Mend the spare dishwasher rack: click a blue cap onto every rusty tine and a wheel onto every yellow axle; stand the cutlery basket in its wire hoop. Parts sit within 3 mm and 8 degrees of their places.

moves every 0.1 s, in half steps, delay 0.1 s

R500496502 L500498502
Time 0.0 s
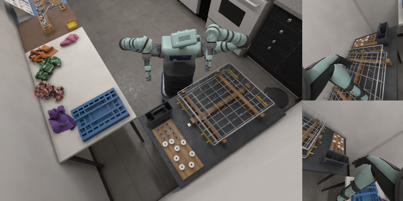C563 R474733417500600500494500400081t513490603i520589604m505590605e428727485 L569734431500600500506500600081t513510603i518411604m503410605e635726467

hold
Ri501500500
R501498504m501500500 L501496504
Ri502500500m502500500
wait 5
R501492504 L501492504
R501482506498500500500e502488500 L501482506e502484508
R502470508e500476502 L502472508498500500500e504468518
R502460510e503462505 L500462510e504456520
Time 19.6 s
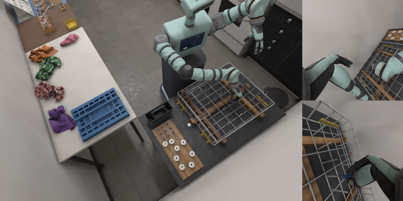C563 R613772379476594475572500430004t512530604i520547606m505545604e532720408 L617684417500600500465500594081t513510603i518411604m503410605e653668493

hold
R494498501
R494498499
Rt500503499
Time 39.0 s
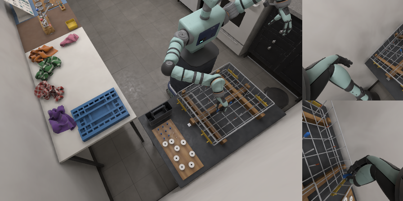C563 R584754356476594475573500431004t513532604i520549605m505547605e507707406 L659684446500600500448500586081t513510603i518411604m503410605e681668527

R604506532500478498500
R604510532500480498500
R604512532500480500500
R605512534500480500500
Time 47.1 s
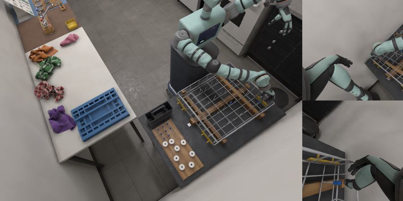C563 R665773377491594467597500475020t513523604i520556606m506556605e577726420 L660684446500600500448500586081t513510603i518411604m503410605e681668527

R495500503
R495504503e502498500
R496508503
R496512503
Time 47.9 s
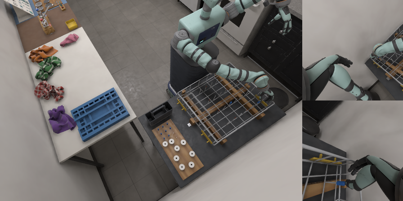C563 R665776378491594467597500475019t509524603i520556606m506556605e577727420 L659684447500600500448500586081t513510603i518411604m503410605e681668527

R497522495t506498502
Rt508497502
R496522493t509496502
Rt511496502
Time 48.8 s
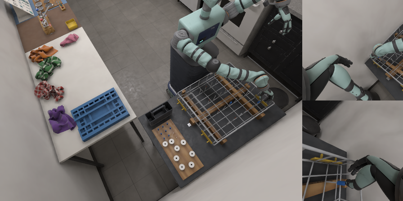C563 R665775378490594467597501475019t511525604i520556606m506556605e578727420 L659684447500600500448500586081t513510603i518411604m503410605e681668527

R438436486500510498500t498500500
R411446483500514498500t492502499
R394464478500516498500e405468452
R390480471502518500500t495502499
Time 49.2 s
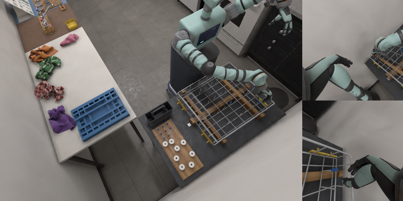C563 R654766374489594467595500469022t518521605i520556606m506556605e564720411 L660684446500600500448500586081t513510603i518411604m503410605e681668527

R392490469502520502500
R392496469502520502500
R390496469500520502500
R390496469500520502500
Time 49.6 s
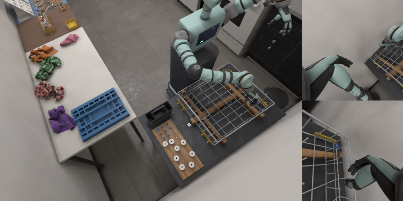C563 R630763367485594469590500456020t513523604i520556606m506556605e543716403 L659684446500600500448500586081t513510603i518411604m503410605e681668527

R390496471500520502500
R390496471500520500500
R390496471500520500500e420484508
R390498471502520502500
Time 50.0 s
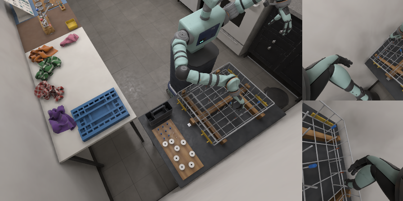C563 R607763360481594471582499443020t513523604i520556606m506556605e523714402 L659684446500600500448500586081t513510603i518411604m503410605e681668527

R392498470502518502500
R394498470500518502500
R394496470500520502500
R395498472500520500500
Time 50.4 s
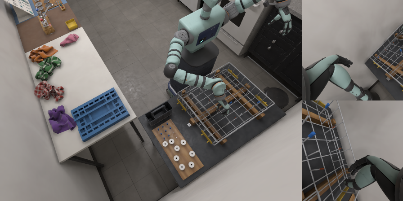C563 R583763353477594475574500432020t513523604i520556606m506556605e506711406 L659684446500600500448500586081t513510603i518411604m503410605e681668527

R395498472500520500500
R395500472500520502500
R395504472500518502500
R395512472500518500500
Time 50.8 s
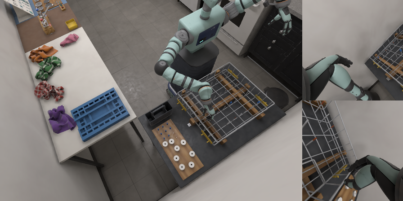C563 R559763347473594479563500422020t513523604i520556606m506556605e493710411 L659684446500600500448500586081t513510603i518411604m503410605e681668527

R396518472500520500500
R399526473498520502500
R401534473498518502500
R403540474500518500500
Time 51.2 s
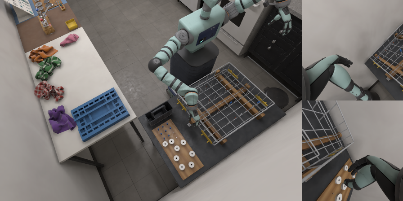C563 R536768340471594483551500414020t513523604i520556606m506556605e484711417 L659684446500600500448500586081t513510603i518411604m503410605e681668527

R405544474500520500500
R407548476498520500500e496512501
R412550477498518500500
R422550479500516500500
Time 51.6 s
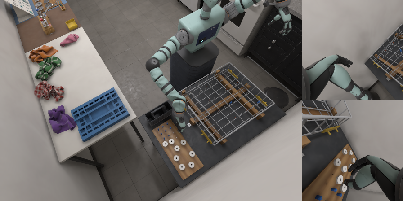C563 R515779334468594487538500407020t513523604i520556606m506556605e480713419 L659684446500600500448500586081t513510603i518411604m503410605e681668527

R435550482500516502500
R460552492
R484546499
R496524503498500500500
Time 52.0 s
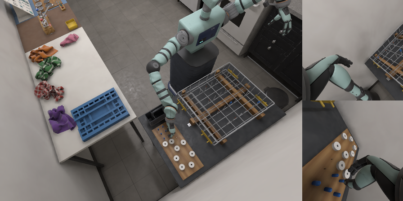C563 R501791330467594491528501404020t513523604i520556606m506556605e481718417 L659684446500600500448500586081t513510603i518411604m503410605e681668527

R501504504
hold
hold
R500496502
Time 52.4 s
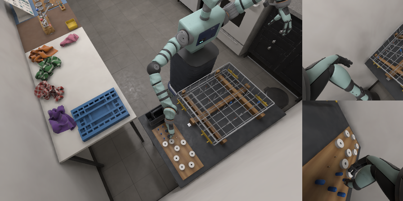C563 R500795330467594491528500404020t513523604i520556606m506556605e482720417 L659684446500600500448500586081t513510603i518411604m503410605e681668527

hold
R502498502
R507498503
R509502502
R509506502
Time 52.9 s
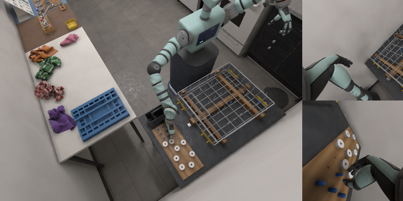C563 R501795330467594491528500404020t513523604i520556606m506556605e482720417 L659684446500600500448500586081t513510603i518411604m503410605e681668527

R505510503
R503516504
R501520504
R501518504
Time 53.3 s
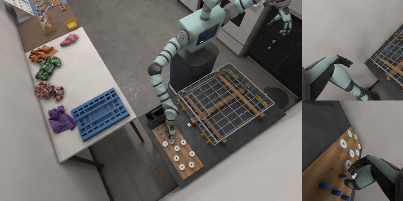C563 R502799330467594491528500404020t513523604i520556606m506556605e483722416 L659684446500600500448500586081t513510603i518411604m503410605e681668527

R501512504t500504500i500494499m500495500
R500506502
R500502502t500504500i500494500m500495500
Rt500504500i500496500m500495500
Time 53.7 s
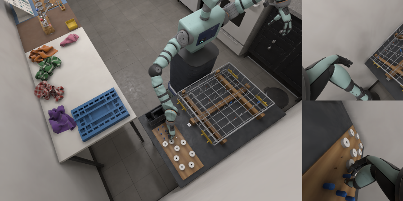C563 R502802329467594491528500404013t513526604i520551605m506552605e484724415 L659684446500600500448500586081t513510603i518411604m503410605e681668527

Ri500496500m500495500
Rt500504500
Rt500501500i500499500m500499500
Rt500503499i499498499m500499499
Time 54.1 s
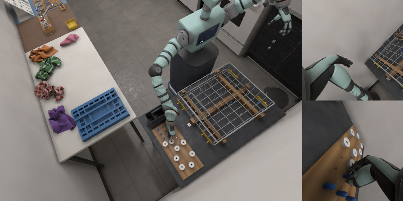C563 R502802330467594491528500404006t513529604i520547605m506547605e484724415 L659684446500600500448500586081t513510603i518411604m503410605e681668527

hold
Rt500504499i500497499m500497499
Ri500498500
R505494503
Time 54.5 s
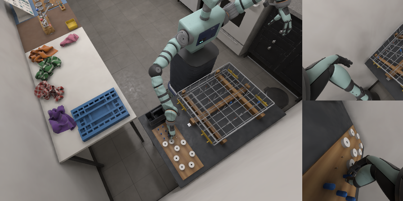C563 R502802330467594491528500404004t513530604i520546605m506547605e484724415 L659684446500600500448500586081t513510603i518411604m503410605e681668527

hold
hold
hold
R503474504
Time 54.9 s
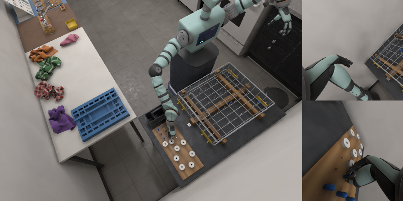C563 R502802330467594491528500404004t513530604i520546605m506547605e484724415 L659684446500600500448500586081t513510603i518411604m503410605e681668527

R507448505
R524430509500498500500
R546424515500494500500
R567428521500492500500
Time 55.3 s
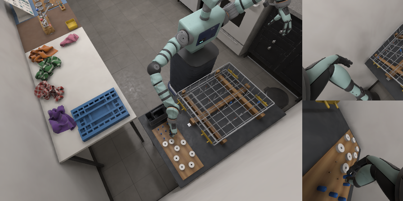C563 R508789331467594490530500405004t513530604i520546605m506547605e482718417 L659684446500600500448500586081t513510603i518411604m503410605e681668527

R582434524500490500500e510474498
R591438525500490500500e518476490
R591440525500490500500
R589440525500488500500
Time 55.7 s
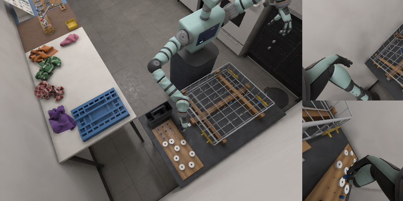C563 R524778335467594487536500407004t513530604i520546605m506547605e483713417 L659684446500600500448500586081t513510603i518411604m503410605e681668527

R589442525502488500500
R591444527502490500500
R593450528500490500500
R597456528500488500500
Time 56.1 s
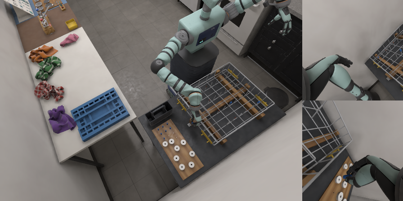C563 R544766340469594485544501410004t513530604i520546605m506547605e489711414 L659684446500600500448500586081t513510603i518411604m503410605e681668527

R599464527500488498500
R602472529500490498500
R602480529500490500500e566498473
R604488528500488500500e569498476
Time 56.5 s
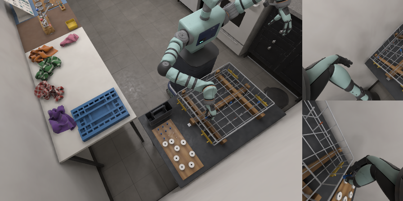C563 R566759346470594483551500414004t513530604i520546605m506547605e499710409 L659684446500600500448500586081t513510603i518411604m503410605e681668527

R604494528500488500500e571500480
R604502530500490500500
R602506531500490498500
R602506531500488498500
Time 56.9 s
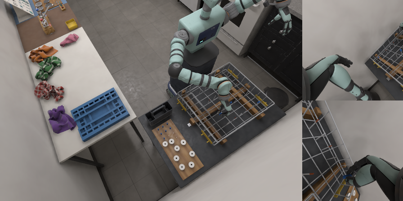C563 R592760353472594480559501419004t513530604i520546605m506547605e519710403 L659684446500600500448500586081t513510603i518411604m503410605e681668527

R602506529498488500500
R602506529498488500500
R604506530500488498500
R604506530500490498500
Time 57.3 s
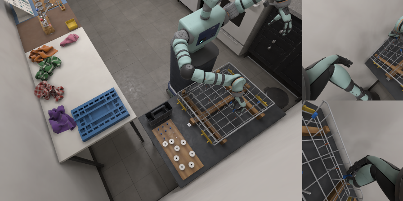C563 R612761358473594478565501424004t513530604i520546605m506547605e533713402 L659684446500600500448500586081t513510603i518411604m503410605e681668527

R600506529500490498500
R591512527500488498500
R578522521498490498500
R545532513498494498500e550520517
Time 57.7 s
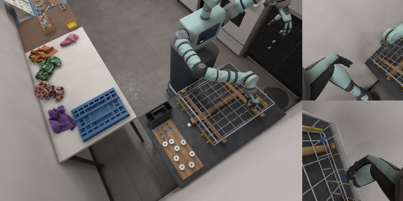C563 R633764364475594476571501429004t513530604i520546605m506547605e553716406 L660684446500600500448500586081t513510603i518411604m503410605e681668527

R516538507
R502524502
hold
hold
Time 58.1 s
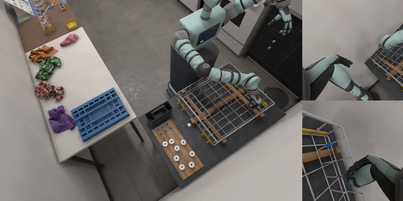C563 R638771365476594475572500431004t513530604i520546605m506547605e559720408 L659684446500600500448500586081t513510603i518411604m503410605e681668527

hold
hold
hold
R494498501
hold
